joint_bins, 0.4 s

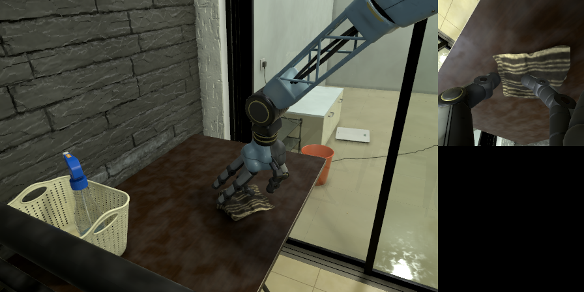R joints -1 67 -15 68 7 38 -51, 923 -147 793, 13 -17 -98, 75 66 -2, 34, tips 0 -30 176, 30 125 157, 0 28 178, -30 125 157. Torso joints 546. Camera 632 565 1299, 46 -78 -43, -87 -49 -5

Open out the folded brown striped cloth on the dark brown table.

128 128 127 127 129 129 130 57 128 128 128 128 128 128 128 128 128 128 128 128 128
